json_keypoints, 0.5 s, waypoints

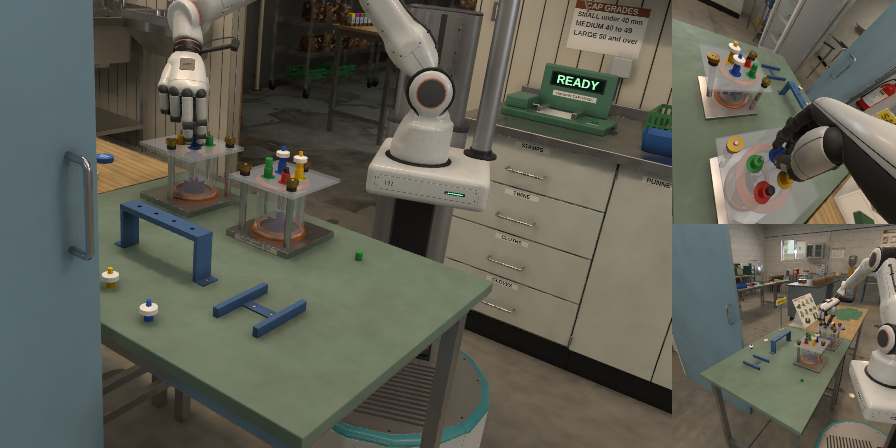R 280 -521 173, 1 3 -100, 94 35 2, 5, tips 20 54 176, 35 81 178, 8 79 177, -15 61 80, -31 59 73. Base. Camera 1745 91 611, -92 -16 -37, -21 97 11
{"arm": {"points": [278.7, -523.9, 293.0, 268.0, -525.0, 172.8, 291.3, -516.3, 173.3], "thumb": [19.7, 53.8, 175.7], "index": [35.2, 80.8, 178.4], "middle": [8.2, 79.1, 176.8], "ring": [-14.7, 60.9, 80.0], "little": [-30.9, 59.4, 72.7]}, "base": [0.0, 0.0, 0.000]}

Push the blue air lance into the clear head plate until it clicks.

{"arm": {"points": [277.3, -523.0, 274.3, 269.1, -523.7, 154.1, 287.8, -516.8, 154.5], "thumb": [25.6, 87.6, 160.7], "index": [29.8, 61.6, 170.3], "middle": [7.3, 64.9, 169.6], "ring": [-15.0, 61.1, 79.2], "little": [-30.5, 59.1, 72.4]}, "base": [-0.2, 0.0, 0.000]}
